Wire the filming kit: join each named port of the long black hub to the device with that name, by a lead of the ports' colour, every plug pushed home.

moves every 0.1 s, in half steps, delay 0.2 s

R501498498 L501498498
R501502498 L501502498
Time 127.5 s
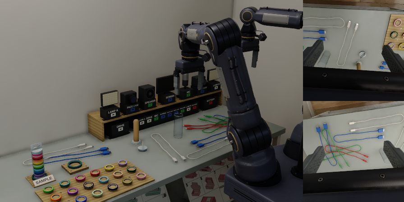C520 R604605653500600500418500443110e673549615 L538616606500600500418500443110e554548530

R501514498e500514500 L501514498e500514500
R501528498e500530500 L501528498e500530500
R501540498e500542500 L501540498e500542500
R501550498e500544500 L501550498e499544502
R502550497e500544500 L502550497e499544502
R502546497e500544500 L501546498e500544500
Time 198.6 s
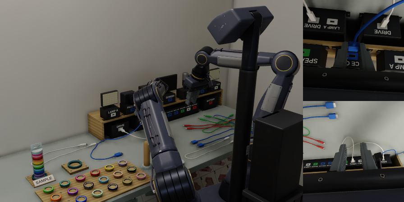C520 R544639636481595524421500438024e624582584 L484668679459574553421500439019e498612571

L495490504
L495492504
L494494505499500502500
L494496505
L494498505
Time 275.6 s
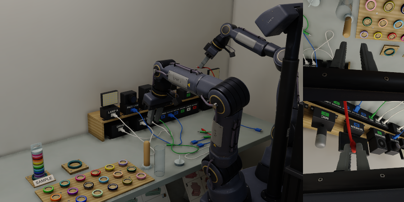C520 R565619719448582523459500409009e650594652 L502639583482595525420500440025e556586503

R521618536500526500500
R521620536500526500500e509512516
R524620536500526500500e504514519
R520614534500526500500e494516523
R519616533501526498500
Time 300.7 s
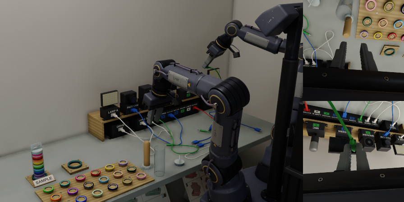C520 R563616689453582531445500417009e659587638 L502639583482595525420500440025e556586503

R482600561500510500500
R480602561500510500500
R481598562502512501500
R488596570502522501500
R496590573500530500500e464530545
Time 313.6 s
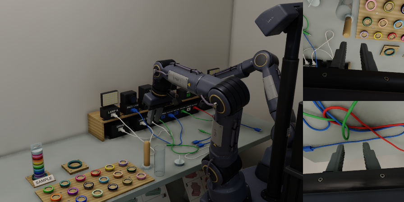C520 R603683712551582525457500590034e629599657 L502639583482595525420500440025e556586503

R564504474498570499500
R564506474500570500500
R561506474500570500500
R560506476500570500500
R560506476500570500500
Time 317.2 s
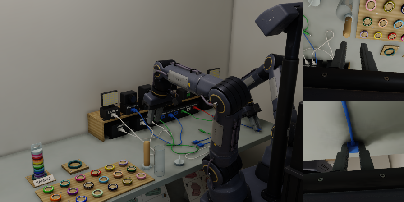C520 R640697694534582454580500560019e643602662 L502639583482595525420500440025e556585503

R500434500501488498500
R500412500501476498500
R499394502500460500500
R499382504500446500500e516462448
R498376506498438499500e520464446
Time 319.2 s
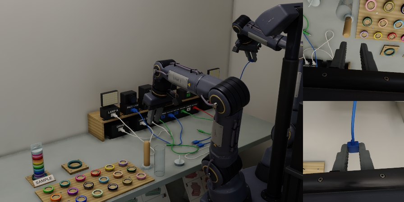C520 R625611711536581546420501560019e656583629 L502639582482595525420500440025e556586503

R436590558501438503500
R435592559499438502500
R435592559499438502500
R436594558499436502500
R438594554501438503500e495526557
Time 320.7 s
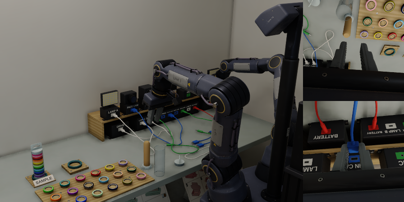C520 R581668754465582545421501439019e647605665 L502639583482595525420500440025e556585503

hold
R500498500
R498496503
R495494507502500501500
R494492508
R494494508
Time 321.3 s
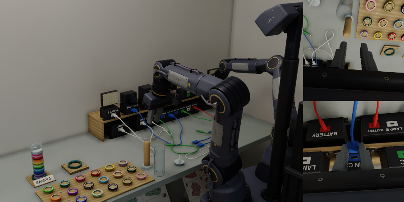C520 R580667755465582546421501439019e646606666 L502639583482595525420500440025e556585503

R495494507
R494496508502500501500
R494496508
R494498508
R494498505
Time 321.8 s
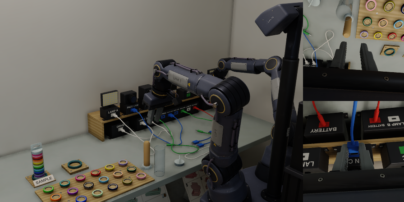C520 R579666758465581546421501439019e644608667 L502639583482595525420500440025e556585503

R493498507
R490498510
R489498512
R489498516
R487498518
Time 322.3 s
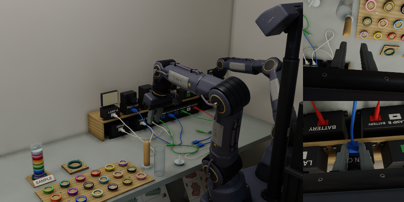C520 R578666759465582546421501439019e642610669 L502639582482595525420500440025e556585503

R485498521
R485498521
R489498516
hold
hold
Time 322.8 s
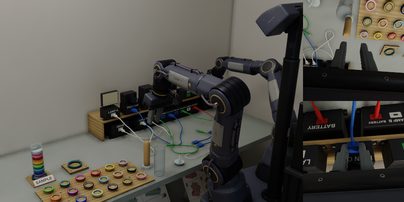C520 R577666760466583545421500439019e641611670 L503639582482595525420500440025e556585503

R492498512
R495498507
R499498502
R502498497
hold
hold
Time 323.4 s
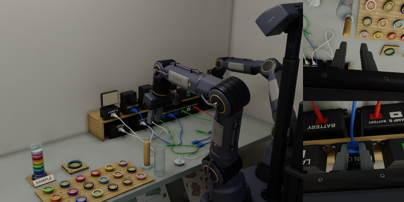C520 R577666760465582546421501439019e642610669 L502639583482595525420500440025e556585503

hold
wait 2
R503498495
hold
hold
R501498498500500500500
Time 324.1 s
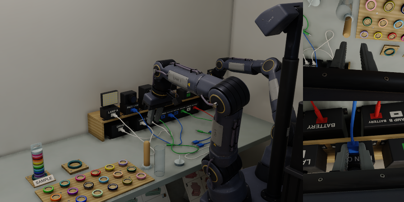C520 R577666760464581547421501439019e643609668 L502639583482595525420500440025e556586502

hold
hold
hold
R502498497500500500513
hold
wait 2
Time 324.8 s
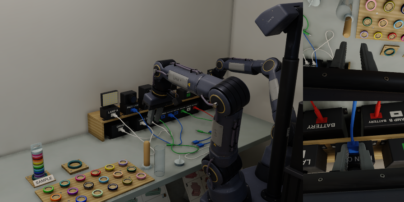C520 R577666760464581547421501439019e643609668 L502639583482595525420500440025e556585502

R501496498
R506490492
R513482482
R523468467500498500500
R527460453500494500500
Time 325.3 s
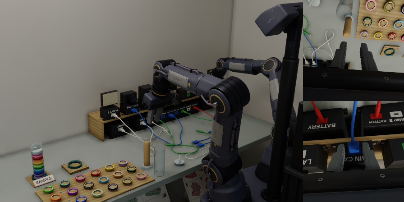C520 R578665759464581547421501439032e644607667 L502639583482595525420500440025e556585503

R528470432498480499500
R523494414498462499500
R513518404497448501500
R503536400499438502500
R498546397500434500500
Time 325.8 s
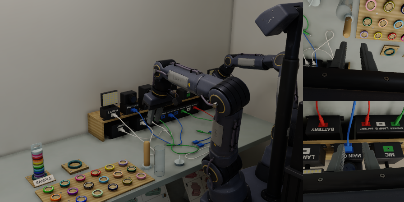C520 R584660743457581539434501425032e657599657 L502639583482595525420500440025e556585503

R500548395498432499500
R498548397498432499500
R500550398497432501500
R501548396499432502500e535534517
R502546399500434500500
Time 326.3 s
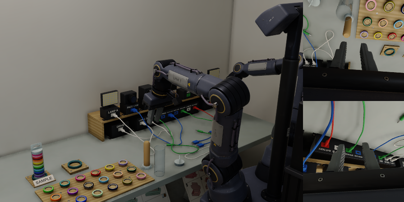C520 R584672716443582508487500401032e669603657 L502639583482595525420500440025e556585503

R503542407500440500500
R503538415498446499500
R503528436498460499500
R501518460500472500500
R500510478500484500500
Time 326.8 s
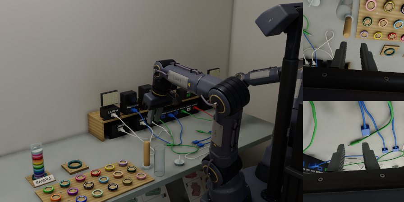C520 R584684693447582477539500408032e673610661 L502639583482595525420500440025e556586503

R501502491
hold
R501498498
hold
hold
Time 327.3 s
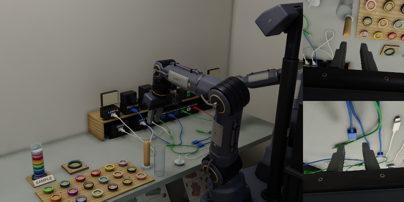C520 R584686689450582472548500412032e673611662 L502639583482595525420500440025e556586503

hold
R498500499
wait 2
R500498500
hold
R498502499
R493512495500502500500
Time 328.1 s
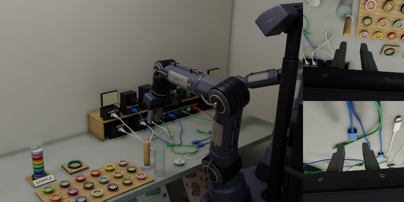C520 R584686689450582472548500412032e673611662 L502639583482595525420500440025e556586503

R486524493501504498500
R478536490501506498500
R477540491500506500500
R486538493
R493526495
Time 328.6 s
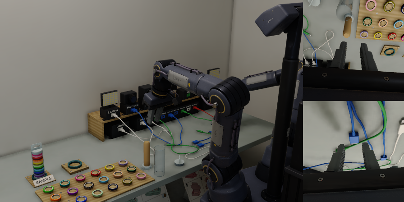C520 R580692688449582474545499411032e670613665 L502639583482595525420500440025e556586503

R498512496
hold
R501500498502500501468
hold
hold
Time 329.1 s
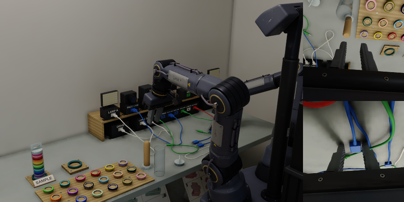C520 R579697688449582474544499410031e670615667 L502639583482595525420500440025e556586503

hold
hold
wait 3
R503486502
R507470505500502500500
R508444510500510500500
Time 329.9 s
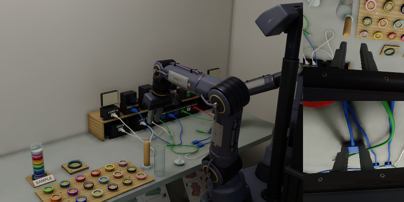C520 R579697688449582475544500410019e670615666 L502639583482595525420500440025e556586503

R501426516500520500500
R485422526501540498500
R463432535500556500500
R442452542500564500500
R427472549500568500500
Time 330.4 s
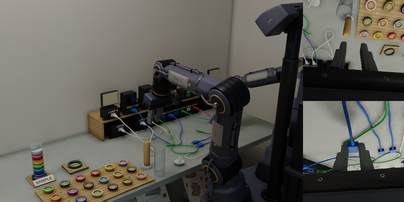C520 R578681693445582486525500403019e669603658 L502639583482595525420500440025e556586503

R421492547502568501500
R419502546503568499500
R425504553503566499500
R431502564502568501500
R438506572500566500500
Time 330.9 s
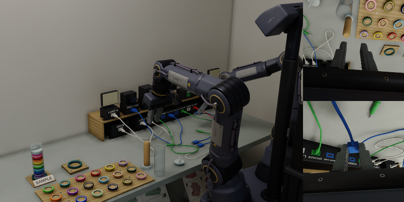C520 R558677705447582520465500406019e647596656 L502639583482595525420500440025e556586503

R441516571501562498500
R453538557503548499500e398526507
R466556542503532499500e420532513
R486554524
R495538511500504500500
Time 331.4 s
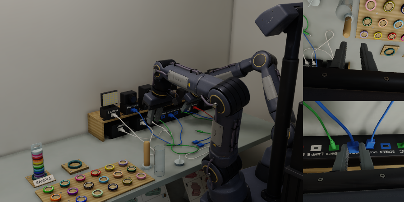C520 R543682722463582544423500436019e621600656 L502639583482595525420500440025e556585503

R501520503
hold
hold
hold
R502498501
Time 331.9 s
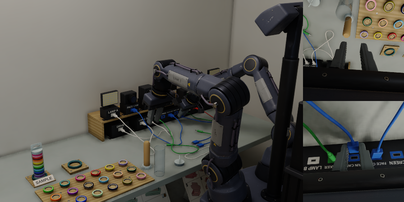C520 R541690724465582545421500438019e617603658 L502639582482595525420500440025e556585502

R499496504502502501500
R497494508
R494494508503500502500
R494494508
R495496507
R495496507
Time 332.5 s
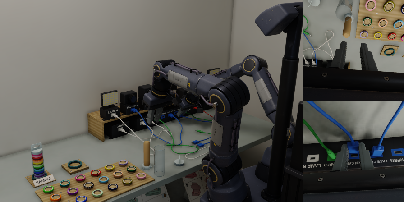C520 R540689726464581547421500439019e617603658 L502639583482595525420500440025e556585503

R494498508
R494496508
R494498508
R493500510
R493500510
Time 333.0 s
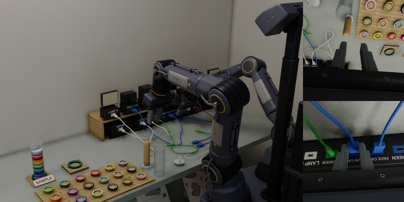C520 R539688728465581546421500439019e616605659 L502639582482595525420500440025e556585503

R492500512501500503500
R490500515
R489500516
R490500515
R489500516503500502500
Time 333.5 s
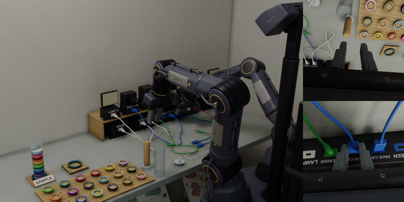C520 R538688730465582545421500439019e615607661 L502639582482595525420500440025e556585503

hold
R489500516
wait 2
R492500512
R495500507
R499500502
R501500498
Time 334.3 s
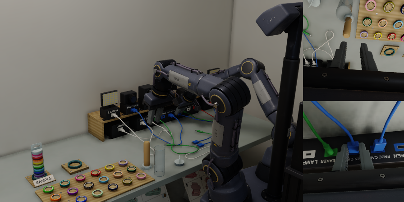C520 R538688730465582545421500439019e615607661 L502639582482595525420500440025e556585503

R501500498
hold
R501500498
hold
R501500498500500500513
hold
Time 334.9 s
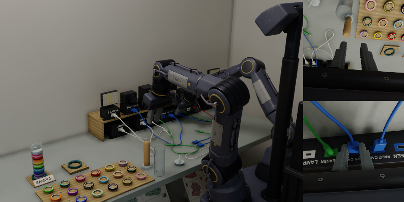C520 R538688730464581547421500439019e615606660 L502639583482595525420500440025e556585503

hold
hold
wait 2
R504494498
R508486491
R515478479500498500500
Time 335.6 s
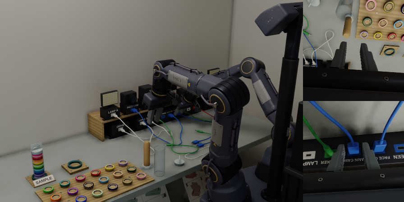C520 R538689729464581547421500439032e615606660 L502639583482595525420500440025e556585502

R525466461497494498500
R533458445493488493500
R536466430484476484500
R534480419475462476500
R530496414473452469500
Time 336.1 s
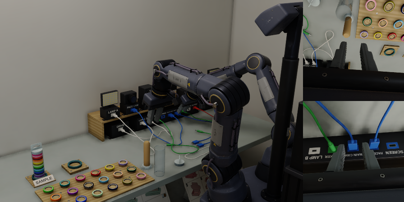C520 R544681720464584542425500434032e625598656 L502639582482595525420500440025e556585502

R524508412476446469500
R523514407482440470500
R525514398487434476500
R527512395495432487500
R529512391498430496500
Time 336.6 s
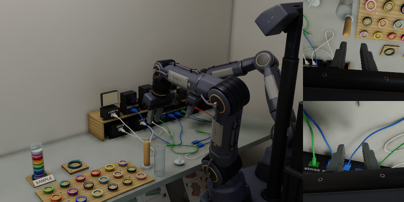C520 R550682698476597510462501407032e630598657 L502639583482595525420500440025e556585503

R531512395500432507500
R532512398499434516500
R530510404493438527500e572500498
R527508409489442534500e576512509
R526506423484450533500
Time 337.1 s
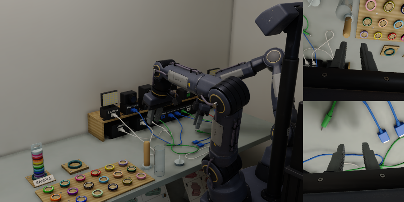C520 R558685670471596494523500403032e644595654 L502639582482595525420500440025e556585503

R521504434483456532500
R516502453485468526500
R510500468489478516500
R507500483
R502500494499496502500
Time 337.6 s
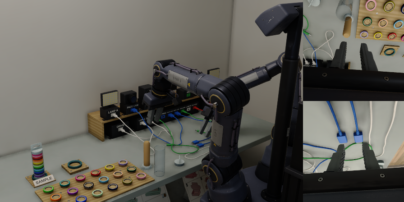C520 R563686653455583468558500418032e658601659 L502639583482595525420500440025e556585503

R501498498
hold
R501500498
R495508494
R488518489
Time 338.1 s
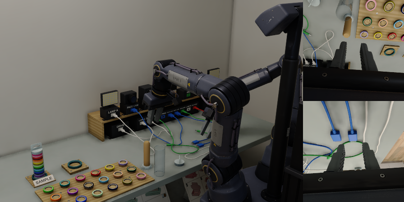C520 R564687652454582466561500420032e658602660 L502639583482595525420500440025e556585503

R481532485498500499500
R479540485
R485538487
R493528493
R498514496
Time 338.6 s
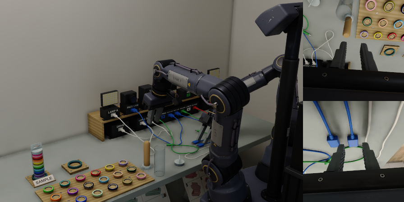C520 R559695649455582465561499421032e652606665 L502639583482595525420500440025e556585503

hold
R501504498502500501468
hold
hold
R501504498500500500500
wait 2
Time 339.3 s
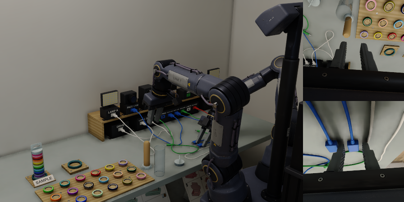C520 R559696649455582465561499420032e652606666 L502639583482595525420500440025e556585503

hold
hold
hold
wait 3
R501488506
R504470508503502502500
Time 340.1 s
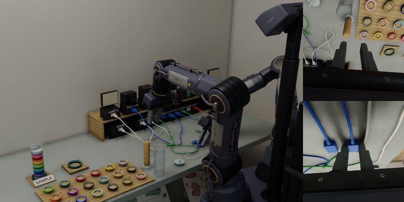C520 R559696648455582464561498421019e652607666 L502639582482595525420500440025e556585503

R507442507502506501500
R508416506500510500500
R503394507500518500500
R495384507499526502500
R491378506499532502500
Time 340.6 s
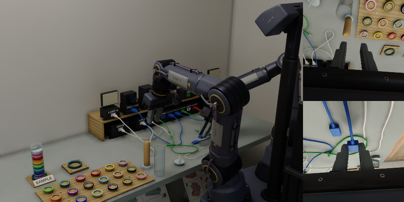C520 R560680651452582469554500416018e658598655 L502639583482595525420500440025e556585503

R491380506500532500500
R492378504500532500500
R492378504499532502500
R492380504499532502500
R491376506500532500500
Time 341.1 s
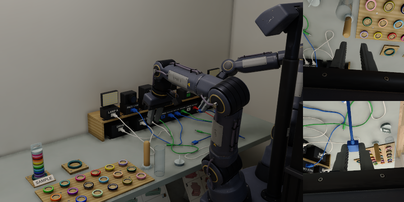C520 R558648652444582484528500404018e662585634 L502639582482595525420500440025e556585503

R492380509500532500500
R488390514500536500500
R472434534502544501500
R452490555502550501500
R446544565499546502500
